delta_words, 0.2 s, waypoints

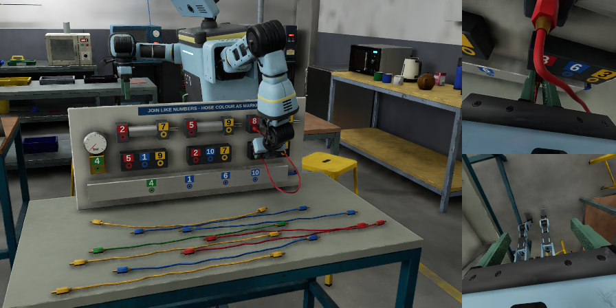R -446 344 1913, 0 100 0, -34 0 94, 110. L 114 503 1576, -25 61 75, 95 -1 32, 14. Base. Camera 671, 0 30 95, 100 -1 0

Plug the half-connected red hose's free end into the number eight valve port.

R left 1 away 4 tipaway 0 L left 9 up 3 away 23 tipaway 1 cw 1 tipleft 1 close 14 B500500500
